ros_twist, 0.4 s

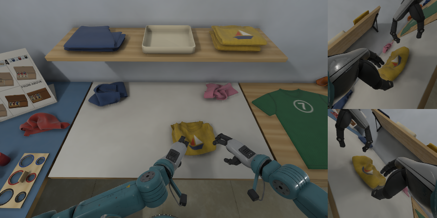R 376 -227 83, 36 21 -91, 78 47 42, 60, tips 15 10 124, 21 84 125, 4 85 125. L 367 -65 81, 38 -19 -91, -80 42 -42, 59, tips 15 -10 124, 21 -84 125, 4 -84 125. Base. Head 0 50. Camera 119 0 644, 65 0 -76, 0 -100 0

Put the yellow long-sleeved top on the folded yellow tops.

right_twist: {linear: {x: 0.013, y: 0.026, z: -0.043}, angular: {x: 0.15, y: -0.27, z: -0.13}}
right_gripper: {position: 0.060}
right_thumb: {thumb_x: 0.000, thumb_y: 0.000, thumb_z: 0.000}
right_index: {index_x: 0.000, index_y: 0.000, index_z: 0.000}
right_middle: {middle_x: 0.000, middle_y: 0.000, middle_z: 0.000}
left_twist: {linear: {x: 0.015, y: -0.019, z: -0.046}, angular: {x: -0.14, y: -0.28, z: 0.23}}
left_gripper: {position: 0.059}
left_thumb: {thumb_x: 0.000, thumb_y: 0.000, thumb_z: 0.000}
left_index: {index_x: 0.000, index_y: 0.000, index_z: 0.000}
left_middle: {middle_x: 0.000, middle_y: 0.000, middle_z: 0.000}
cmd_vel: {linear: {x: 0.000, y: 0.000}, angular: {z: 0.000}}
head: {pan: 0.00, tilt: 0.00}
